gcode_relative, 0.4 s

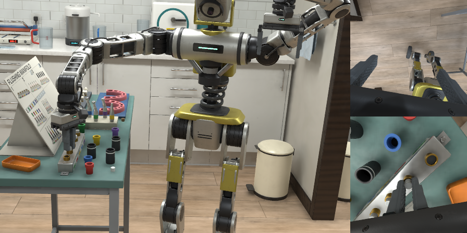R 563 -354 57, 0 0 -100, 96 -28 0, 13. L 338 272 389, 0 0 -100, 0 -100 0, 110. Base. Camera 1832 334 626, -92 -24 -30, -27 96 5

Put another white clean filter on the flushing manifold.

T1 G91 G1 X-0.1 Y-0.2 Z-1.4 A0.0 B0.0 C0.0 S26.0
